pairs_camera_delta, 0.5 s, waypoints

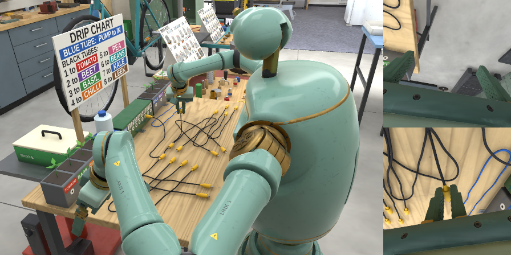R -47 -76 1385, 3 68 74, -100 1 3, 13. L -232 197 731, -39 73 57, -31 48 -82, 110. Base. Camera 692, -2 -87 -49

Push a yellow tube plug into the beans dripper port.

R: position x=-96 y=+71 z=-123 rotation rx=-1.0 ry=-28.6 rz=-15.7 grip=-13 | L: position x=+0 y=+0 z=+0 rotation rx=+0.1 ry=+0.0 rz=+0.0 | base forward=+0 left=+0 turn_left=+0.0
